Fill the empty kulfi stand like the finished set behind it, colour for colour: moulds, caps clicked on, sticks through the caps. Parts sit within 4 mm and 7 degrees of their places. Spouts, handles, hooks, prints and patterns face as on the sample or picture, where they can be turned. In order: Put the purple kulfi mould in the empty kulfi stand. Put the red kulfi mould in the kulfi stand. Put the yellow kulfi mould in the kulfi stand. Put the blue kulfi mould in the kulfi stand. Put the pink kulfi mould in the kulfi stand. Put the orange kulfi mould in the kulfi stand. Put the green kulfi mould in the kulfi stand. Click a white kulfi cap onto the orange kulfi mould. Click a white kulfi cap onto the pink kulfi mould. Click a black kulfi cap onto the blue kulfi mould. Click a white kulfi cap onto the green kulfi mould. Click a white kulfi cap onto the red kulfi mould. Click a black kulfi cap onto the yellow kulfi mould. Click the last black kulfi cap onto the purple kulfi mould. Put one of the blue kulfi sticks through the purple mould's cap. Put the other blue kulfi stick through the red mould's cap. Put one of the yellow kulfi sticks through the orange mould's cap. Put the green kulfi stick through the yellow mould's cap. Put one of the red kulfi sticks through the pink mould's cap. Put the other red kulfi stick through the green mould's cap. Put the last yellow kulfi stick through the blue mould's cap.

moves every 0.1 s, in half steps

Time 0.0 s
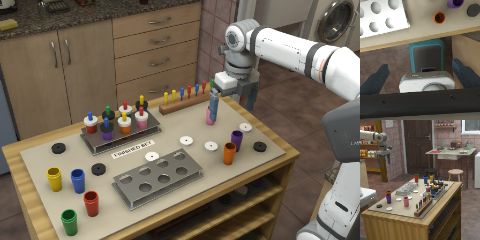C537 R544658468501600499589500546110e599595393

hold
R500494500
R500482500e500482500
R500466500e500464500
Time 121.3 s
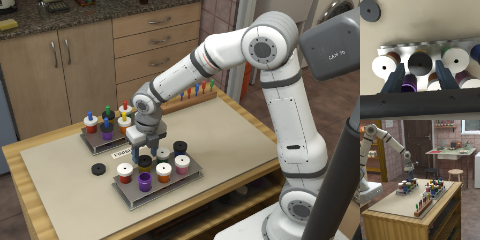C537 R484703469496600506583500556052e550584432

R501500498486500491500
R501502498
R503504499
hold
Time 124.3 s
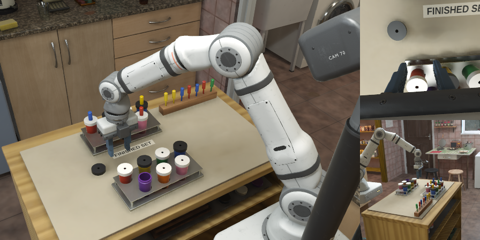C537 R462702474500600500583500556049e535593438

R406544520
R424554518
R444560514
R468556508
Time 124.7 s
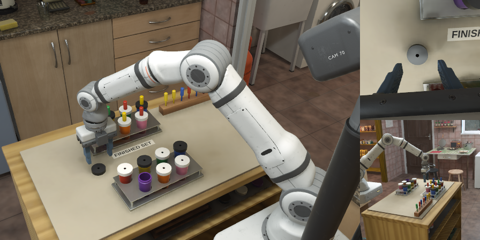C537 R447714477500600500583500556060e521606443

R487544502
R498522499
R500506500
hold
hold
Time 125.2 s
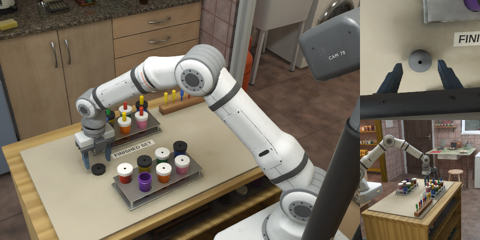C537 R446718477500600500583500556060e518609444

R501516498
R501532498
R501534498
R500524500500500500460
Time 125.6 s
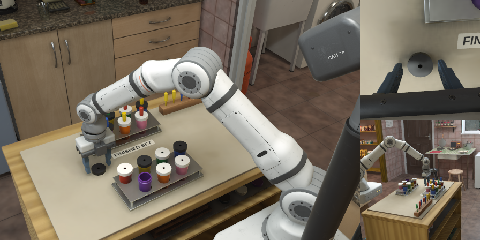C537 R446723477500600500583500556060e516612445

R503514499500500500460
R500508500500500500460
R500502500500500500460
R500500500500500500460
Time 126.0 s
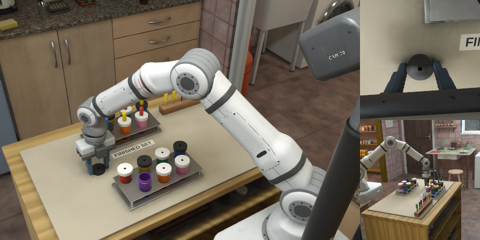C537 R446726477500600500583500556046e515613445

R500500500500500500490
R500500500500500500490
R500500500500500500490
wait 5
R500482500
R503460499
R508432494
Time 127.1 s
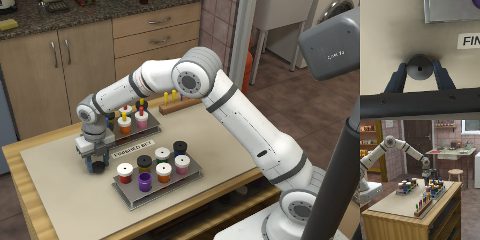C537 R446723477500600500583500556045e517611445

R519416490
R533414480
R546424472
R564442461
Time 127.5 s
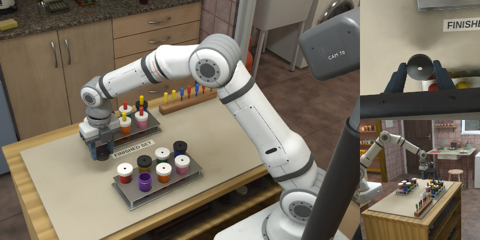C537 R453705473499600500583500556045e527599440

R578458453
R586474448
R589486446
R588494448
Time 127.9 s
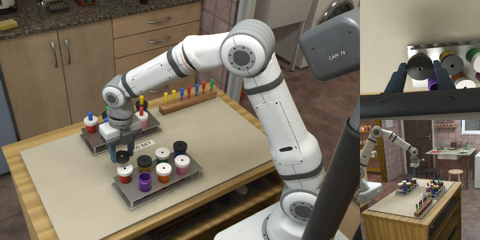C537 R470698462499600500583500556045e542587432

R580498452
R562502462
R540506476
R519504490
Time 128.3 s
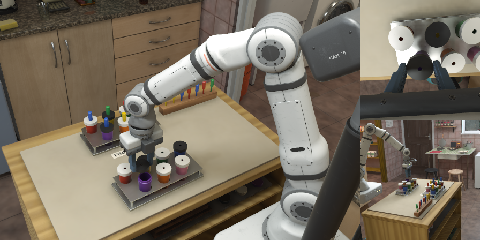C537 R484698454500600500583500556045e552582427

hold
hold
R500500500
R501502498
R504512495
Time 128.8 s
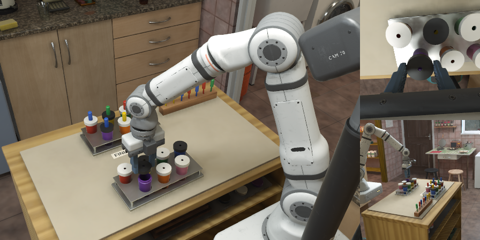C537 R485699454500600500583500556045e553582427

R505524491501500503500
R505530493
R503528497
R501522498
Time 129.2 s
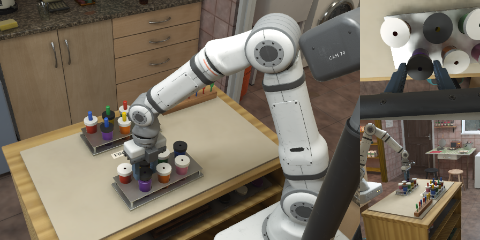C537 R486704452499600500583501556045e551583427

R500516500
R500510500
R500508500499500502510
R500504500500500500507
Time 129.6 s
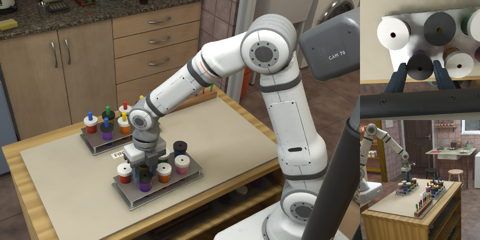C537 R486707452498600500583501556045e549583428

hold
hold
hold
hold
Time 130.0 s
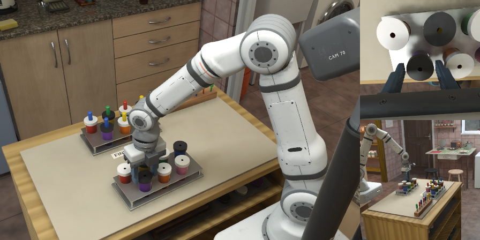C537 R486707452499600500583501556052e549583428

R500486500
R500474500
R503478499
R503490499499500497500
